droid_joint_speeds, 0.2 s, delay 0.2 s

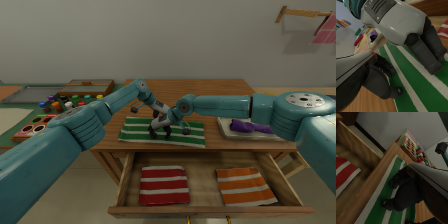R joints 95 16 -105 78 105 -37 -31, 532 36 836, 6 1 -100, 11 99 1, 40, tips 15 19 124, 21 74 126, 4 74 125. L joints 85 1 -75 26 108 -71 -82, 622 24 835, 5 -2 -100, 11 99 -2, 40, tips 14 -19 124, 21 -74 125, 4 -74 125. Torso joints 247. Base. Head 0 42. Camera 174 0 1308, 74 0 -67, 0 -100 0

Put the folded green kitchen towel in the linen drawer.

[0.00, 0.00, 0.00, 0.00, 0.00, 0.00, 0.00, 0.69, 0.000, 0.010, 0.000, 0.000, -0.015, 0.000, 0.000, -0.010, 0.000, 0.00, 0.00, 0.00, 0.01, 0.00, 0.00, 0.00, 0.68, 0.000, -0.009, 0.000, 0.000, 0.010, 0.000, 0.000, 0.010, 0.000, 0.000, 0.000, 0.000, 0.00, 0.00, 0.00]
